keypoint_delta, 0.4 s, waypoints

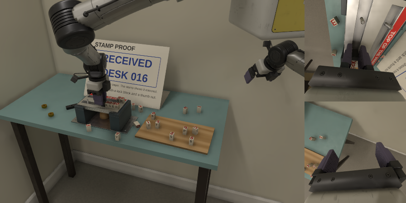R 440 461 959, -11 82 56, 98 0 19, 94. L -221 553 931, 0 100 0, 33 0 94, 18. Base. Camera 1422, 0 52 86, 100 0 0

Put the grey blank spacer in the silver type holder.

R500500499 L502501499498500495501500504 B500500500
